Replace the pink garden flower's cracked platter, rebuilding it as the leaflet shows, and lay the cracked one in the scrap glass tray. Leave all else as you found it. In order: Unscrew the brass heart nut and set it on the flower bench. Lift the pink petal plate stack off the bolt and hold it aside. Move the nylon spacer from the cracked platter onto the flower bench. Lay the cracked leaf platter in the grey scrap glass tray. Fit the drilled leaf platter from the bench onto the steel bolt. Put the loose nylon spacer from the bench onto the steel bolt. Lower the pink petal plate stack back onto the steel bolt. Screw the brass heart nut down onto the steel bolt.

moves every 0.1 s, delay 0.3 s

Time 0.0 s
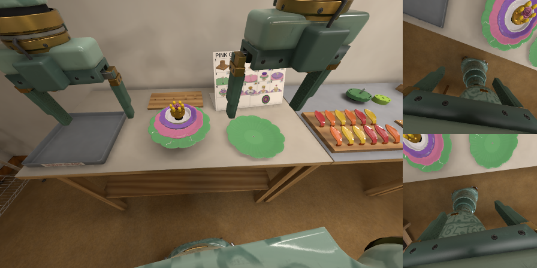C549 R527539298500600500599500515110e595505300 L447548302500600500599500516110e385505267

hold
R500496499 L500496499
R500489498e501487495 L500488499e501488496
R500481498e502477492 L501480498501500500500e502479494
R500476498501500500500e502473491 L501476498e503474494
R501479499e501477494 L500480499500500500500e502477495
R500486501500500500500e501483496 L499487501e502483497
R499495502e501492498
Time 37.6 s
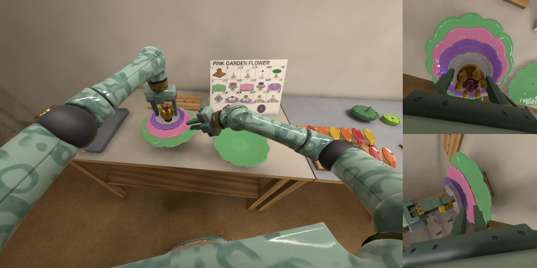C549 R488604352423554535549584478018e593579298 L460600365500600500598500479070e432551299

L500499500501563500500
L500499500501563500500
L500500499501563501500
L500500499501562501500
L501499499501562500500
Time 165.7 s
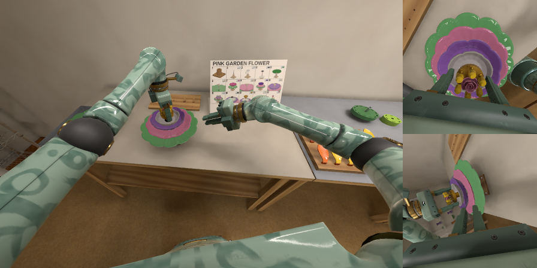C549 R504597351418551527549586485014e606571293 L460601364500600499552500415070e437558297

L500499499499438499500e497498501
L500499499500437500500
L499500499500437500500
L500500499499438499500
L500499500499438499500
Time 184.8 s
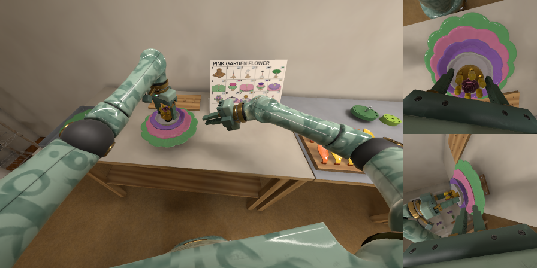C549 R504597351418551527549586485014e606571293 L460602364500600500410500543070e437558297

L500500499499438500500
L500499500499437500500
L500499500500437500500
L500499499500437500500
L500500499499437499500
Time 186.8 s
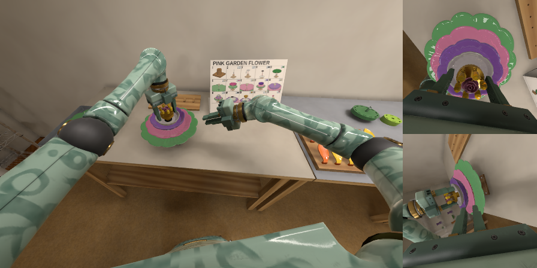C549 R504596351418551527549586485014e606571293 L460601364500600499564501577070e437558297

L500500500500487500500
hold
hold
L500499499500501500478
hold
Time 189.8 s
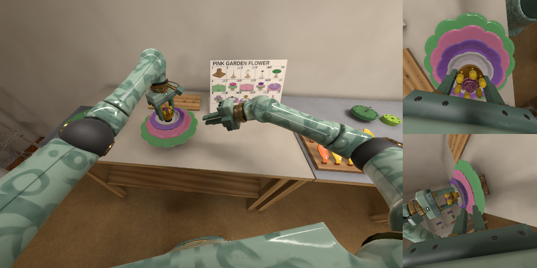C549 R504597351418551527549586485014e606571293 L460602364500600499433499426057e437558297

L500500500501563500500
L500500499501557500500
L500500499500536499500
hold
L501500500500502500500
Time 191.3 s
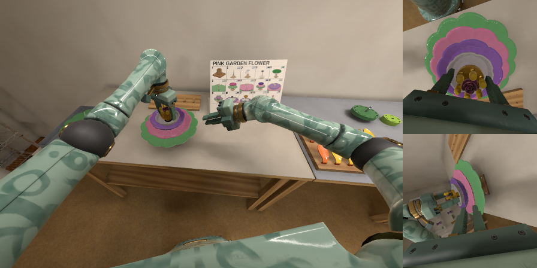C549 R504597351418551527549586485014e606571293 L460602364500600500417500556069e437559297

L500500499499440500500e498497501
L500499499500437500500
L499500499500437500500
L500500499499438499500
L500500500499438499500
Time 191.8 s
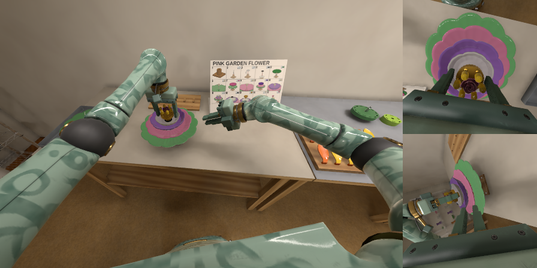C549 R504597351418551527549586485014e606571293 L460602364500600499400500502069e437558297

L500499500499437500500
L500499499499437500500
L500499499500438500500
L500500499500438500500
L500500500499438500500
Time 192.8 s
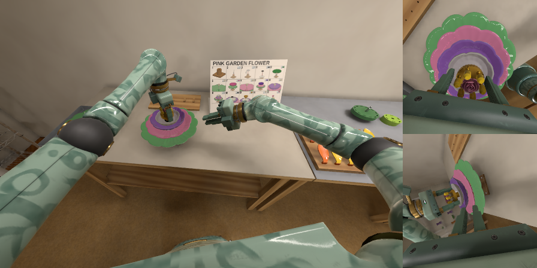C549 R504597351418551527549586485014e606571293 L460602365500600500561500421069e437558297

L500500499499437500500
L500499500499437499500
L500499500500437500500
L500499499500438500500
L501500499499438500500
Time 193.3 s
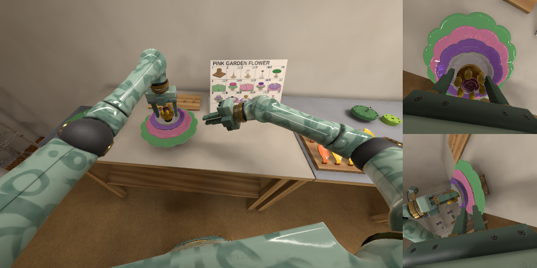C549 R504597351418551527549586485014e606571293 L460602364500600500598500520069e437558297

L500500499499438499500
L500499500500443499500
L500500500500464500500
L500499499
hold
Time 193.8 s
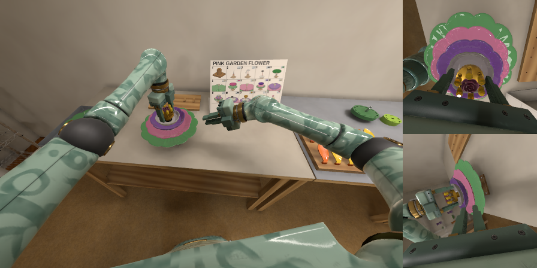C549 R504597351418551527549586485014e606571293 L460602364500600499525501597069e437558297

hold
L500500500500500500478
hold
hold
hold
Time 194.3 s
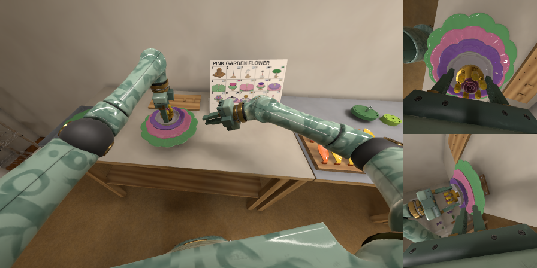C549 R504597351418551527549586485014e606571293 L460602364500600499493501600069e437558297

L500499499500506500500
L500500499501528500500
L500500500501549500500
L500500500501560500500
L500500500501562500500
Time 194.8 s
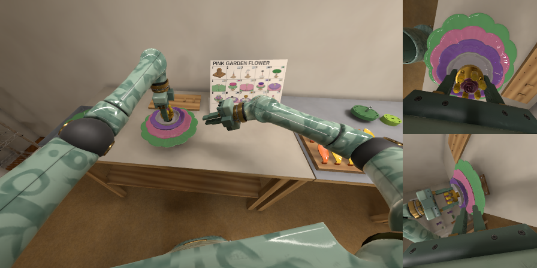C549 R504597351418551527549586485014e606571293 L460602364499600499496501600057e437558297

L501500500501563500500
L501500500501563500500
L501500500501563499500e496498500
L500500499501559499500
L500500499500545499500
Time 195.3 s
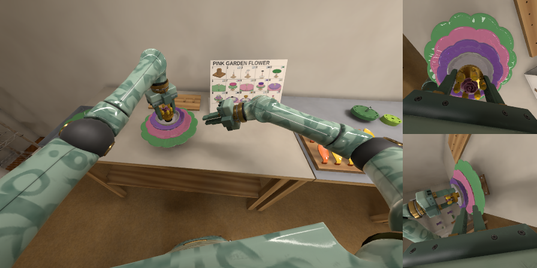C549 R504597351418551527549586485014e606571293 L460602364499600499588501548057e437558297

L500500499500531499500
L500500499500523499500
L500499499500493500500
hold
hold
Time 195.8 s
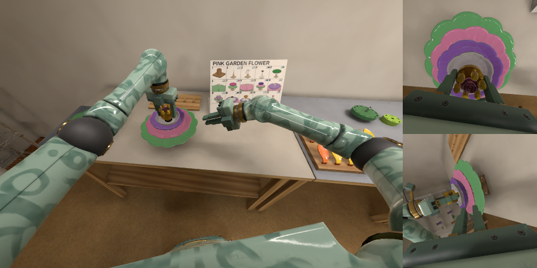C549 R504597351418551527549586485014e606571293 L460602365499600500597501474057e436558297

hold
hold
L500499499500500500523
hold
hold
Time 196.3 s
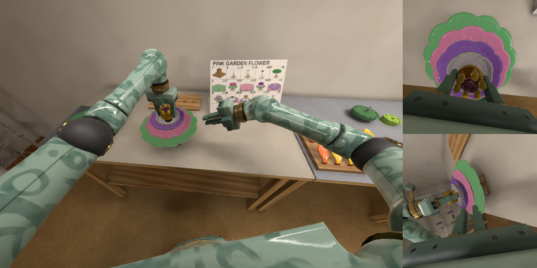C549 R504597351418551527549586485014e606571293 L460602364499600500598501480057e437558297

hold
L500498500
L500494500
L500488499
L500480499
R500499499500500500540 L500472498
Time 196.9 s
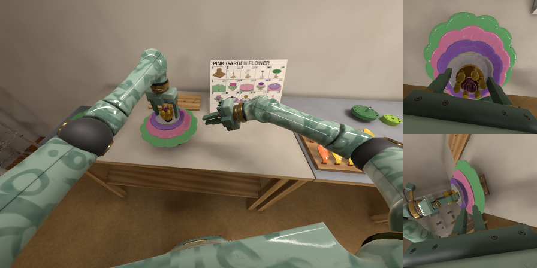C549 R504597351418551527549586485014e606571293 L460602364499600500598501480080e437557297

R500499499500500500540 L501466494
R500500500500500500540 L501463487
R500500500500500500516 L502460479500501500500e473482500
L503461472e462471499
L504463466e460462497
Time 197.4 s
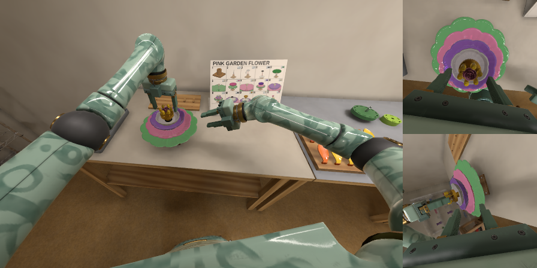C549 R504597351418551527549586485054e606571293 L460589363499600500598501480080e434552298

L504469468e468462495
L503478476e481474496
L502488486
L501495493498500500500
hold
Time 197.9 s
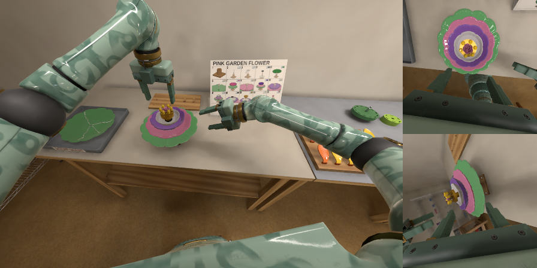C549 R504597351418551527549586484070e606571293 L462571351499600501598501479080e419539297

hold
R500499499
hold
hold
hold
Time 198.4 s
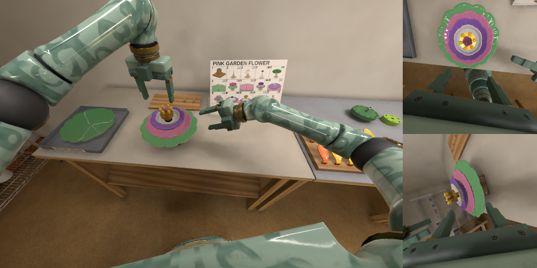C549 R504597351418551527549586484070e606571293 L462568347499600500598501479080e417535297

hold
hold
hold
hold
hold
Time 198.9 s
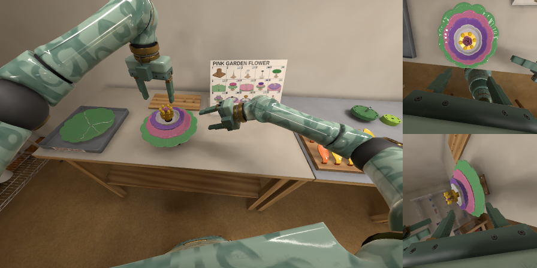C549 R504597351418551527549586484070e606571293 L462568347499600499598501479080e417535297

hold
hold
hold
hold
hold
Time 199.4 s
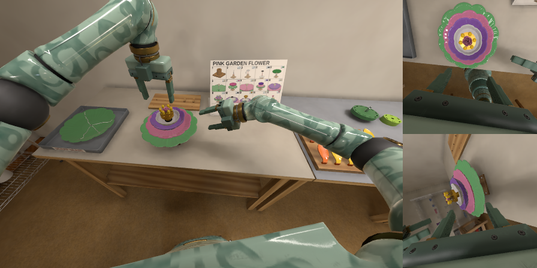C549 R504597351418551527549586484070e606571293 L462568347499600499598501479080e417535297

done
